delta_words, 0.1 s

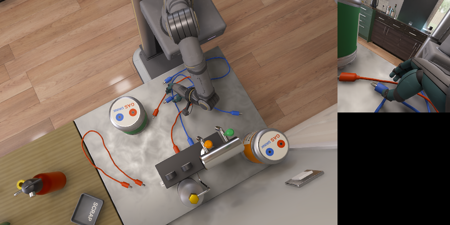R 10 1100 261, -38 91 -16, -55 -9 83, 31, tips 13 17 104, 17 61 105, 3 61 105. Base. Camera 1146, 0 99 17, 100 0 0

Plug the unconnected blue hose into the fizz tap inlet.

R down 6 tipaway 0t500500501i500499500m500501500 B500500500
